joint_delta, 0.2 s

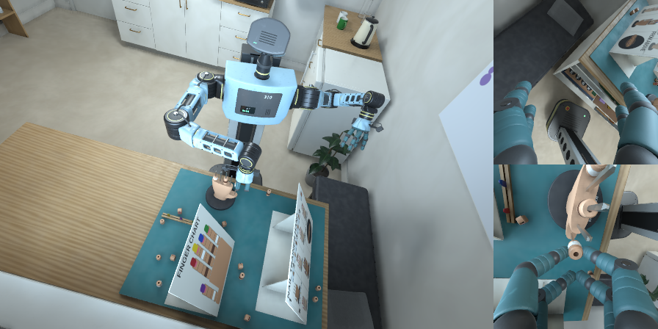R joints 90 23 -83 90 -85 98 73, 456 -47 175, -10 1 -99, -99 8 10, 13, tips 19 -15 130, 19 15 131, -19 7 128, -19 -7 128. L joints 125 142 -84 134 -78 100 -62, 245 467 250, 51 -13 -85, 43 -82 38, 112, tips 19 66 131, 19 -66 131, -19 -66 131, -19 66 131. Torso joints 700. Base. Camera 1022 -163 1051, -60 12 -79, 0 99 15

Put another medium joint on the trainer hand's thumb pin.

R485502489504485482498487t500507497i500489496m500497499r500502499
